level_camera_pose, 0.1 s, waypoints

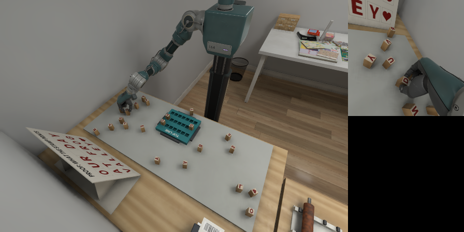R -321 701 696, 0 100 -1, -99 0 -11, 8, tips 15 30 125, 15 63 126, 6 44 74, -10 40 66, -21 39 60. Base. Camera 1572, -3 74 67, 100 4 0
R420675424500600499401500489008t500500500i500500500m500500500r500500500l500500500 B500500500

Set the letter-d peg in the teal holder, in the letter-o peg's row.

R420675424500600499401500489000t500506498i500493498m500501499r500500499l501500499
